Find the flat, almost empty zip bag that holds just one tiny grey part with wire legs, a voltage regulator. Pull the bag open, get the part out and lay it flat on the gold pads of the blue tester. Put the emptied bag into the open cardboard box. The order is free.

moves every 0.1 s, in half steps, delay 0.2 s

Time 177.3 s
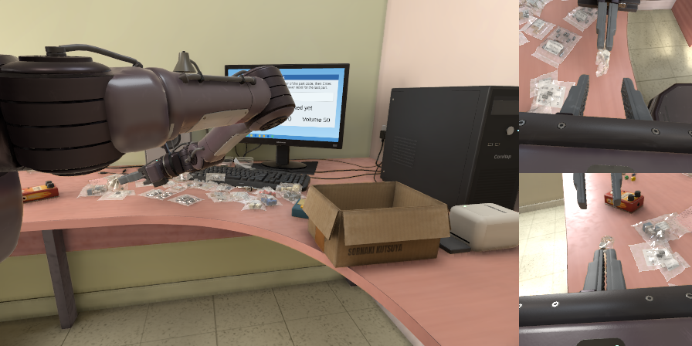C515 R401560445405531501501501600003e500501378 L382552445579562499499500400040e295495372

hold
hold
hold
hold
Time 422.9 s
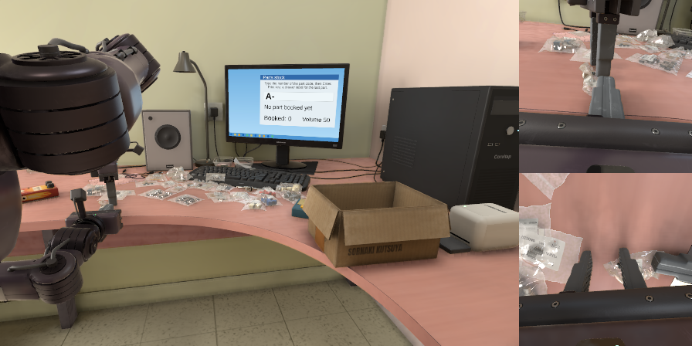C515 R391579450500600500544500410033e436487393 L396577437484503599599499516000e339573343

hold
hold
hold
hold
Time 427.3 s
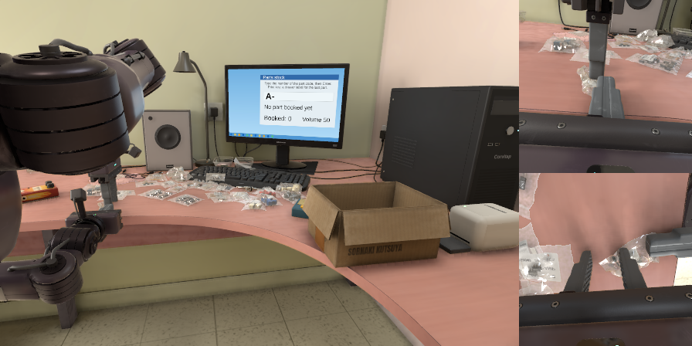C515 R391579448501600500513500401033e438489394 L396577437484503599599499516000e339573343

hold
hold
hold
hold
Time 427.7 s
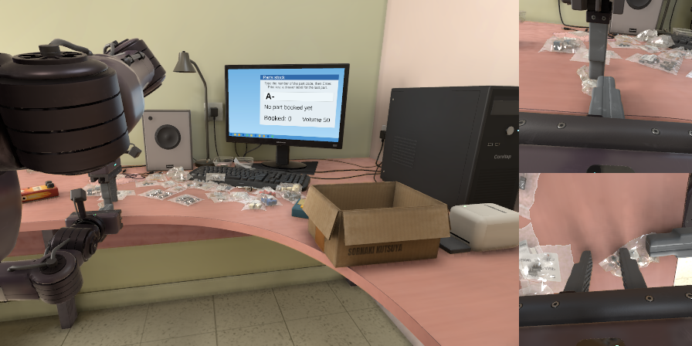C515 R391579448501600500513500401033e438489394 L396577437484503599599499516000e339573343

hold
hold
hold
hold
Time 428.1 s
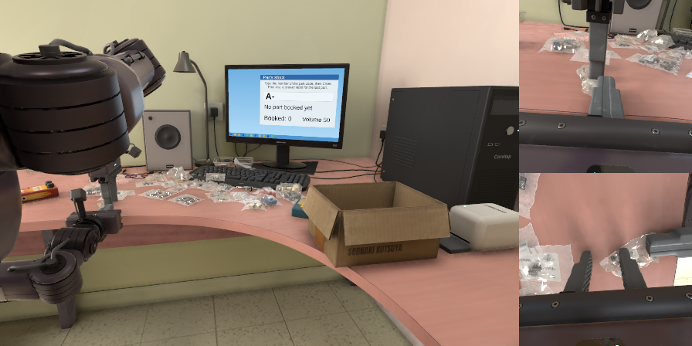C515 R391579448501600500513500401033e438489394 L396577437484503599599499516000e339573343

hold
hold
hold
hold
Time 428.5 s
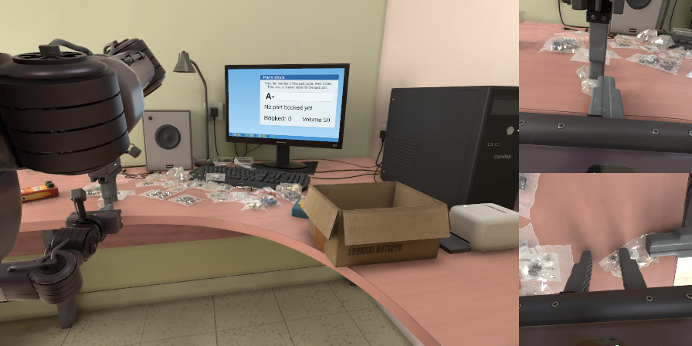C515 R391579448501600500513500401033e438489394 L396577437484503599599499516000e339573343

hold
hold
hold
hold
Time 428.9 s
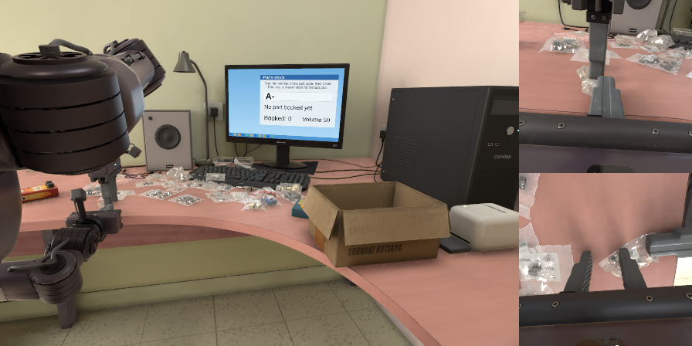C515 R391579448501600500513500401033e438489394 L396577437484503599599499516000e339573343

hold
R500492498
R500486498502498500500
R500484498502496500500
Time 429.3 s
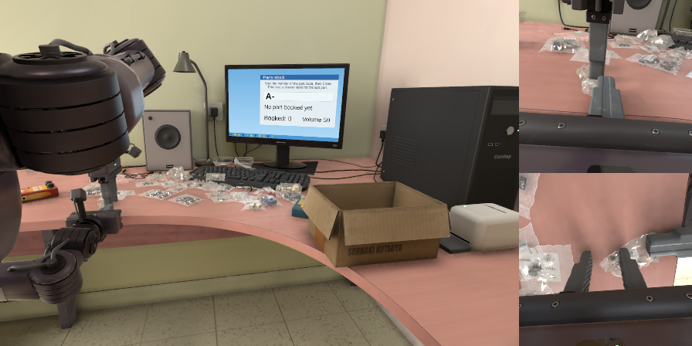C515 R391579448501600500513500401033e438488394 L396577437484503599599499516000e339573343

R500484498500494500500
R500488504500490500500
R497494508500488500500
R497498508500488500500
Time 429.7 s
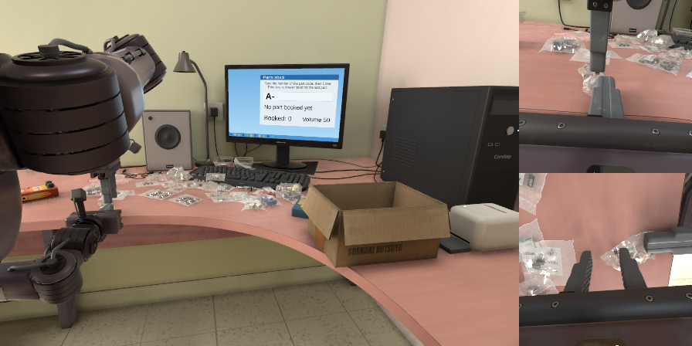C515 R390576449500600501519501402033e438487393 L396577437484503599599499516000e339573343

R497500508500488500500
R498504504500492500500
R500506500
R503508494
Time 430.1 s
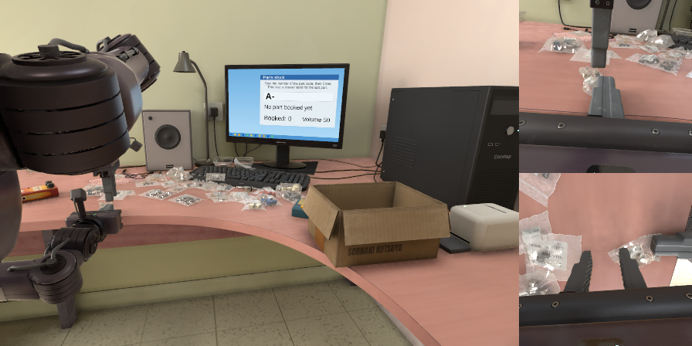C515 R390576450500600500526500403033e436487393 L396577437484503599599499516000e339573343

R503510490
R505512491
R505514492
R503514494
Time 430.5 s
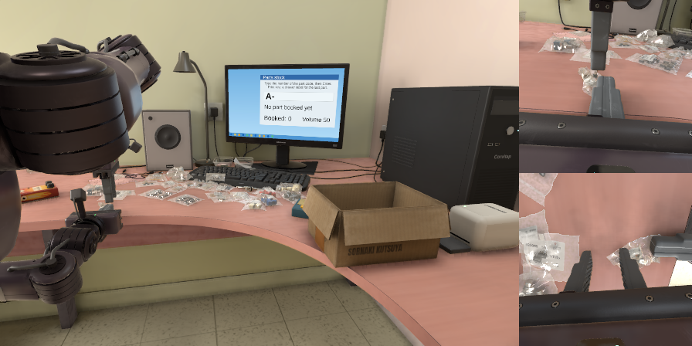C515 R390577449500600500526500403033e437487393 L396577437484503599599499516000e339573343

R500512496
R500502496
R500502496
hold
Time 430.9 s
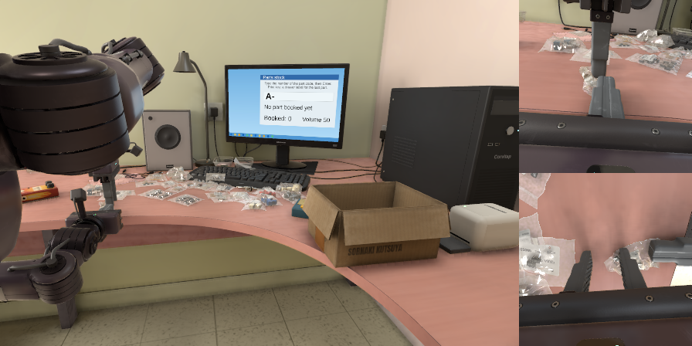C515 R391579448500600500526500403033e438488394 L396577437484503599599499516000e339573343

hold
hold
hold
R500502500500504500500
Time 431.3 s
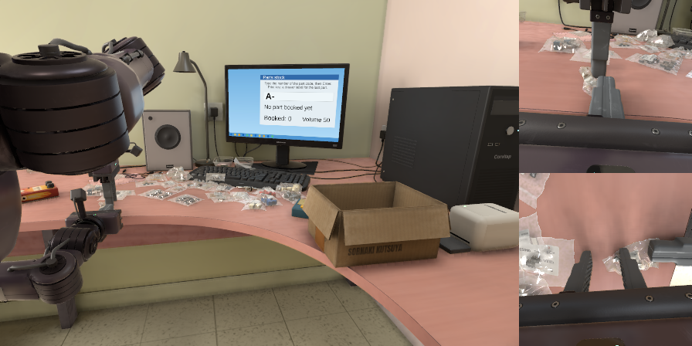C515 R390579448500600500526500403033e438488394 L396577437484503599599499516000e339573343

R500502500500508500500
R500502500500508500500
R500502502500508500500
hold
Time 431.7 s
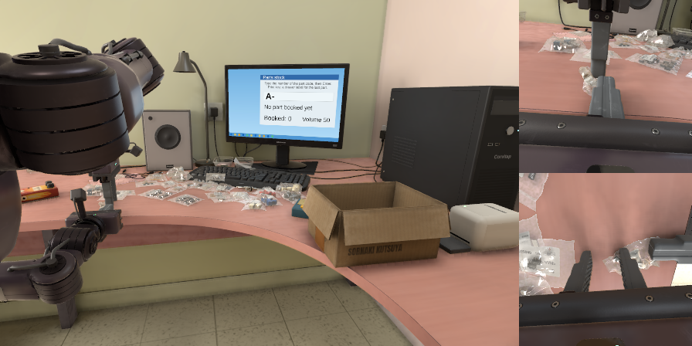C515 R390579449500600500521500402033e438489394 L396577437484503599599499516000e339573343

hold
hold
R500502500502502500500
R500502502
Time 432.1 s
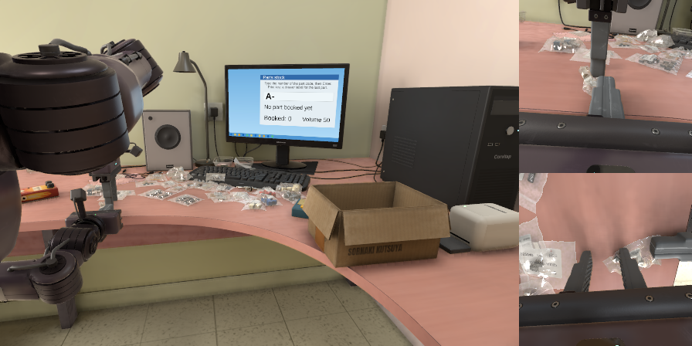C515 R390579449500600500520500402033e437489394 L396577437484503599599499516000e339573343

R500502502500502500500
R500502502
hold
hold
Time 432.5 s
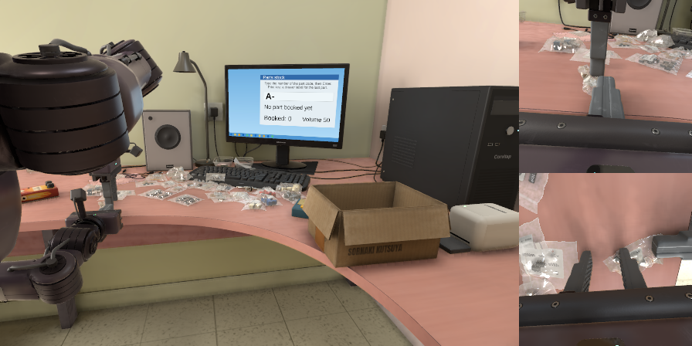C515 R390579450500600500518500402033e436489394 L396577437484503599599499516000e339573343

hold
hold
R498502500
R498502502
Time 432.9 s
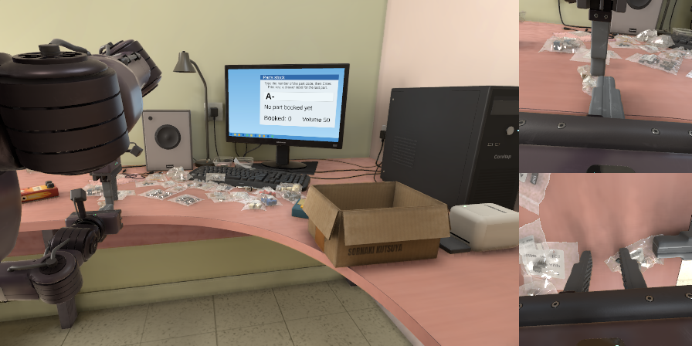C515 R390579450500600500518500402033e436489394 L396577437484503599599499516000e339573343

R500502502
R502502502502502498500
hold
hold
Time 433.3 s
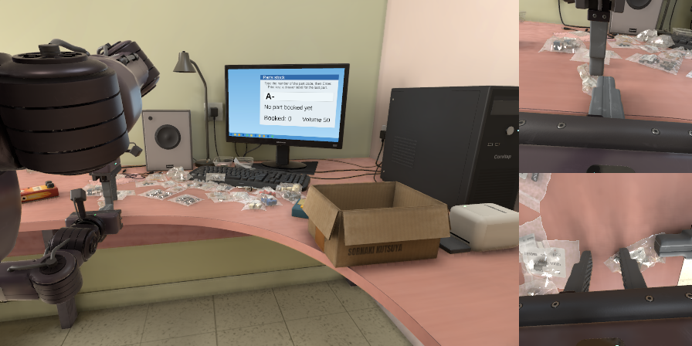C515 R390579450500600500518500402033e435490394 L396577437484503599599499516000e339573343

hold
hold
hold
hold
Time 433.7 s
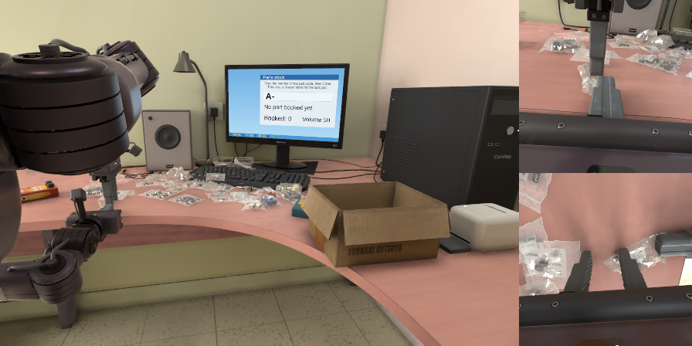C515 R390579451500600500517500402033e435490394 L396577437484503599599499516000e339573343

R500502498500496500493
R498502498500494500500
R498502498500494500500
R500502496502494500500
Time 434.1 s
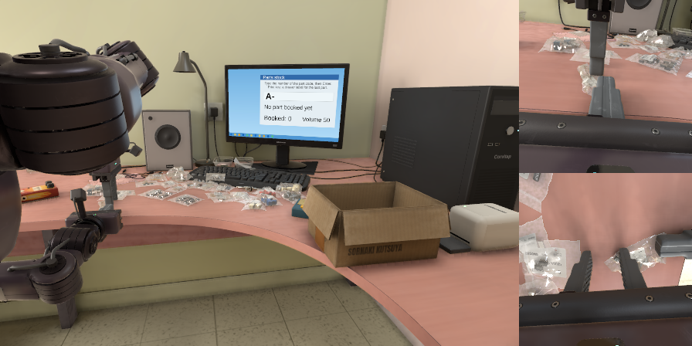C515 R389579451500600500520500402033e435490393 L396577437484503599599499516000e339573343

hold
R500502498500498500500
R500502500
hold
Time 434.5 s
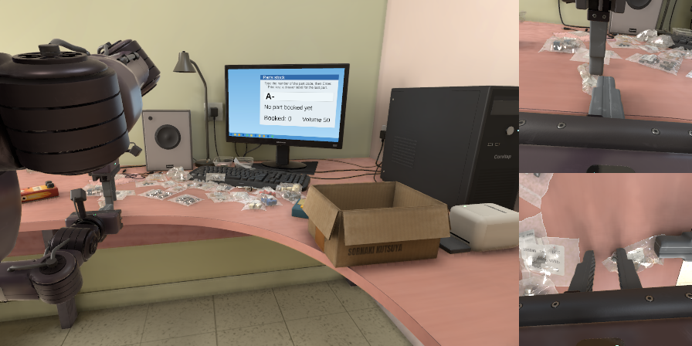C515 R389579450500600500523500403026e435489393 L396577437484503599599499516000e339573343

hold
hold
hold
hold
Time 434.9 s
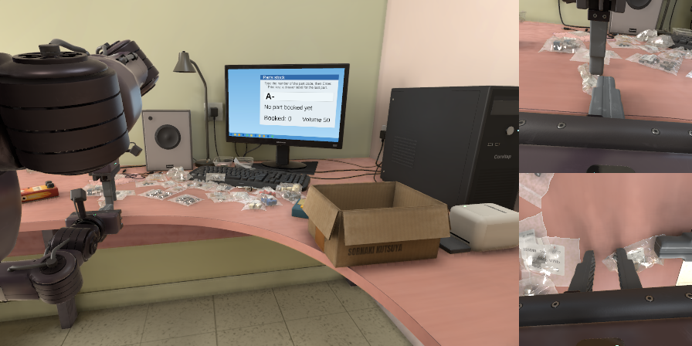C515 R389579450500600500523500403026e435490393 L396577437484503599599499516000e339573343

hold
R500500500
hold
R498500500
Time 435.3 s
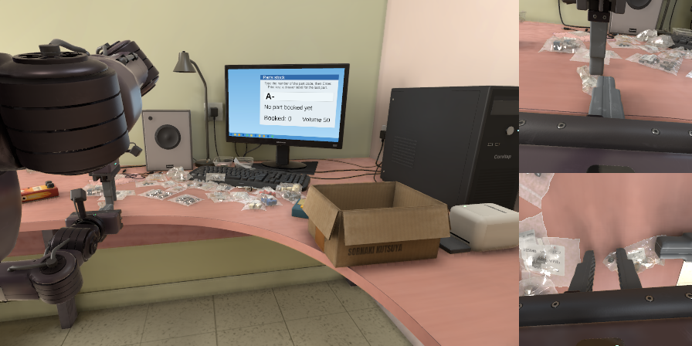C515 R390579451500600500523500403026e435490393 L396577437484503599599499516000e339573343

R498500500
hold
hold
R500498500
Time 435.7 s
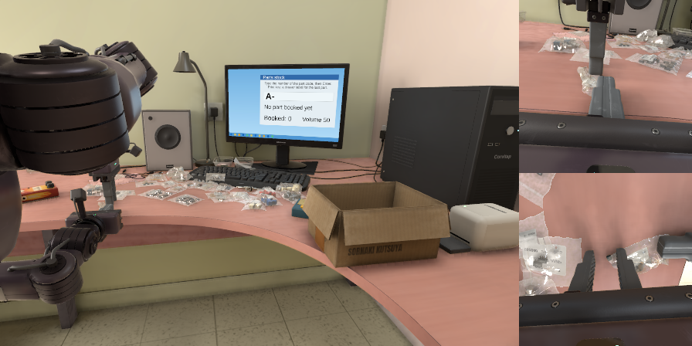C515 R389580451500600500523500403026e434490393 L396577437484503599599499516000e339573343

R498498500
R498498500
hold
R500500500
